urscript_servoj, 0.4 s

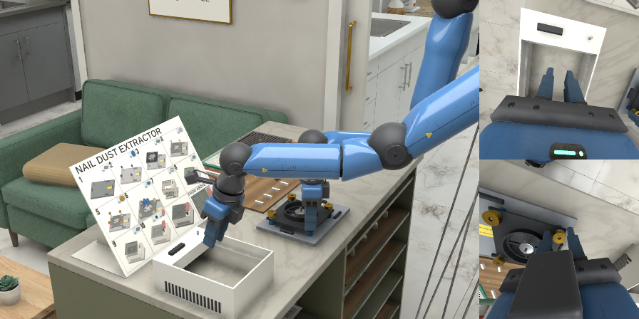R joints -13 3 98 0 -101 -156, 448 -132 54, 0 0 -100, 19 98 0, 32. L joints -13 45 45 9 -74 152, 717 34 130, 23 -20 -95, -64 -77 1, 24. Torso joints 829. Base. Camera 803 1247 864, -11 -91 -40, -99 13 -2
servoj([-0.2238, 0.0593, 1.7028, 0.0024, -1.7640, -2.7285]) # right
rq_move(168) # right
servoj([-0.2293, 0.7845, 0.7776, 0.1499, -1.2837, 2.6550]) # left
rq_move(190) # left
set_torso([0.829])
set_base([0.000, 0.000, 0.0000])

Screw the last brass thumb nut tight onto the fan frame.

servoj([-0.2226, 0.0608, 1.7003, 0.0028, -1.7629, -2.2019]) # right
rq_move(222) # right
set_base([0.000, 0.000, -0.0002])
